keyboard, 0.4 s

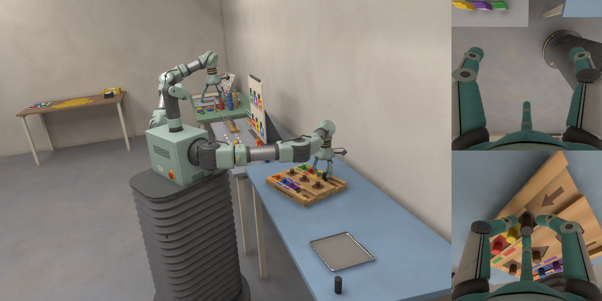R 415 766 1479, 0 100 0, -71 0 -71, 36, tips 0 -26 146, 23 13 147, -23 13 146. L -111 433 1954, 0 100 0, 64 0 -77, 142, tips 0 82 147, 71 -41 147, -71 -41 147. Base. Camera 1648, -4 37 93, 99 11 0

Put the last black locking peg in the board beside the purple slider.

R> a11 r29 s48 z9 thumb 0 -2 0 index 2 1 0 middle -2 1 0 L> w1
